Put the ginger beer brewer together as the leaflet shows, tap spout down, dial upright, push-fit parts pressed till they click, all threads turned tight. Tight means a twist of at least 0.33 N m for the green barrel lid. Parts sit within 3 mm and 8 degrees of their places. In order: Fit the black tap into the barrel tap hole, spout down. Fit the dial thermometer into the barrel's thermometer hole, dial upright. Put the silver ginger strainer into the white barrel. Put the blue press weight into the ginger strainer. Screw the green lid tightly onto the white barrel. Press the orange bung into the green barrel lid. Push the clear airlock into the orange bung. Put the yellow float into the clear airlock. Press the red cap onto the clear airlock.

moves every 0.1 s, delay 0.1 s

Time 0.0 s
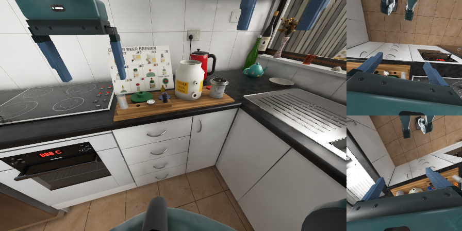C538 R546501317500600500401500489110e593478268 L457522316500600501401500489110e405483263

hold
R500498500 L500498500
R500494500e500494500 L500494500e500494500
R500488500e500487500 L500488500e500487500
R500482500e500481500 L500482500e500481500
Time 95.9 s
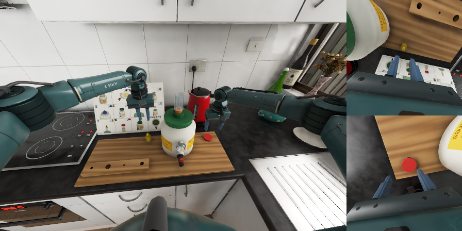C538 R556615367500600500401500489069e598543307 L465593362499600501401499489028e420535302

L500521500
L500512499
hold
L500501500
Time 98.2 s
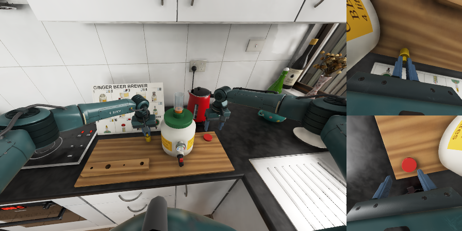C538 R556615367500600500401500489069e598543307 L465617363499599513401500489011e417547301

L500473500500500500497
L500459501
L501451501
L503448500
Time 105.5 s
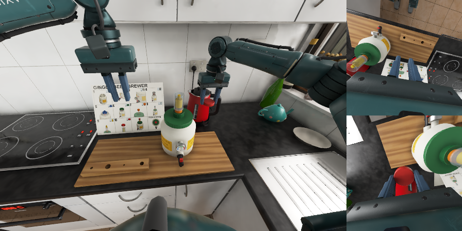C538 R538567363500600500401500490050e591524308 L462540322499600503401500489021e403505284

R461464491 L484499489
R460464491e467478504 L491500495499500500500
R460464490 L496500498
R460468490
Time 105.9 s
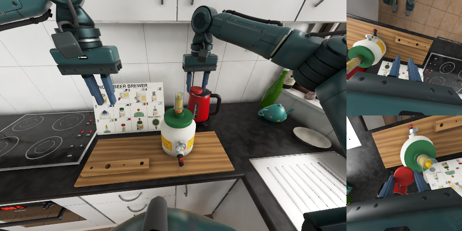C538 R521550359500600500401500490050e578515311 L456540318500600501401500489021e396506279

R464485490
R472503491
R483511496
R492510500 L501500500
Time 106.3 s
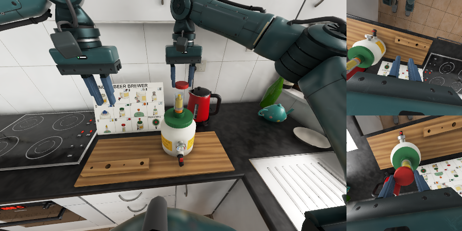C538 R507546355500600500401500489050e567511312 L456540318500600500401500489021e396506279

R498507501
R500504501
hold
hold
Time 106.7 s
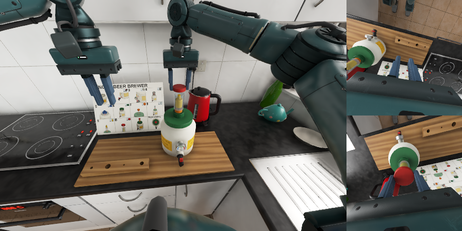C538 R506548355500600500401500489050e566512312 L456540318500600500401500489021e396506279

hold
R500505502
R501510503
R501514502
R500513501e503503501
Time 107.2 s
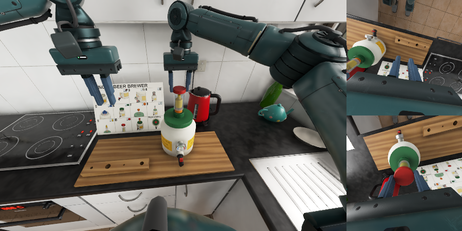C538 R506551356500600500401500489050e566513313 L456540318500600500401500489021e396506279

R500508500
R500503500
hold
hold
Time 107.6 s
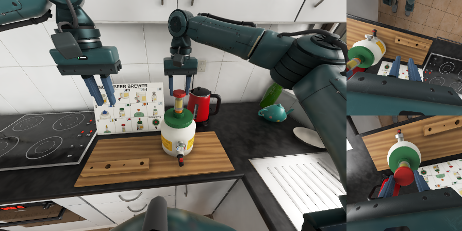C538 R506554356500600500401500489050e567514313 L456540318500600500401500489021e396506279

R500504500
R500509500
R500512500
R500515500499500499500
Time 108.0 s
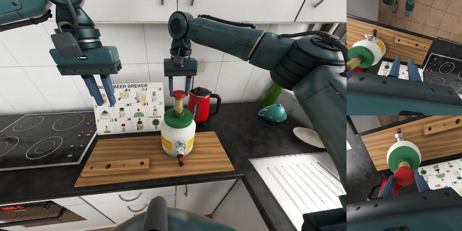C537 R506555356499600501401500489050e567515314 L456540318500600500401500489021e396506279

R500516500
hold
hold
R500512500
R500508500
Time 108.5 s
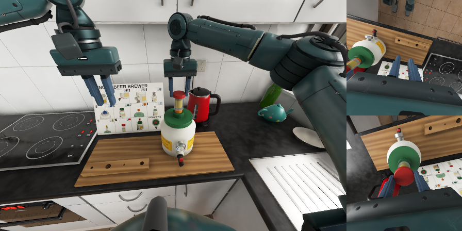C537 R506556356500600502401500490050e567515314 L456540318500600501401500489021e396506279

R500504500499500500500
R500501500500500500513
R500500500
hold
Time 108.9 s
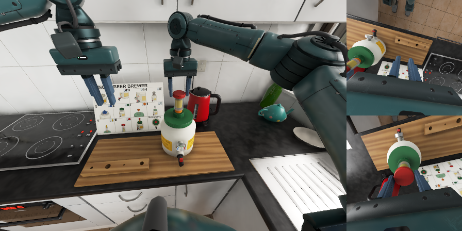C538 R506555356500600502401500490058e567515313 L456540318500600500401500489021e396506279

hold
R500498500
R500489500
R501478498
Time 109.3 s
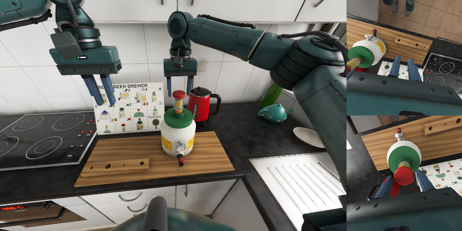C538 R506555356500600501401500490063e567515313 L456540318500600500401500489021e396506279

R509472493
R518473487e516485491
R528482481499500500500e529488489
R534491476e538488485
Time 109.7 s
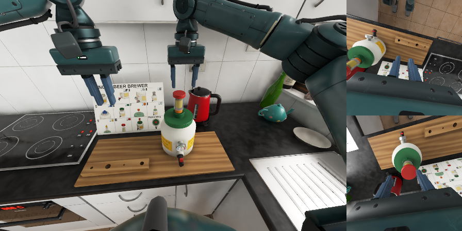C538 R511544352500600501401500489063e570510311 L456540318500600500401500489021e396506279

R537497474e541492483
R536497474499500500500
R530498479
R522498485
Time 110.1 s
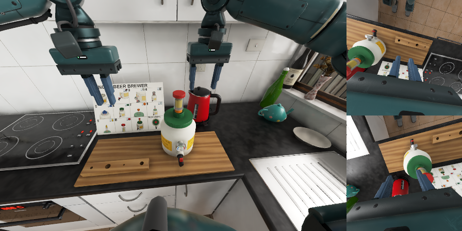C538 R526542341500600500401500490063e587507304 L456540318500600500401500489021e396506279

R514499490499500499500
R508499494
hold
hold
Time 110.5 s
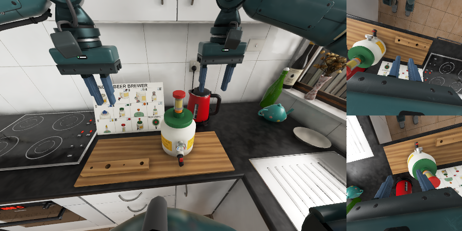C538 R532541337501600500401500489063e594508301 L456540318500600500401500489021e396506279

hold
hold
hold
R500501500
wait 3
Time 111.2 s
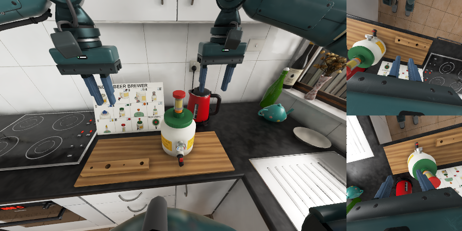C538 R532541337501600500401501489063e594508301 L456540318500600500401500489021e396506279

hold
hold
hold
hold
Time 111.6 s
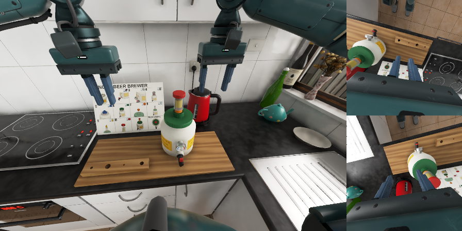C538 R532541337501600500401501489063e594508301 L456540318500600500401500489021e396506279

hold
hold
hold
hold
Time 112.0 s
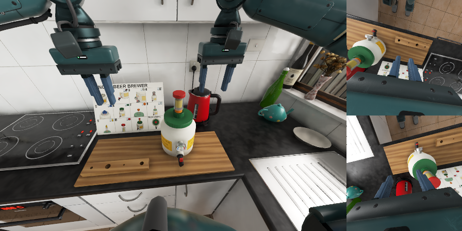C538 R532541337501600500401501489063e594508301 L456540318500600500401500489021e396506279

done
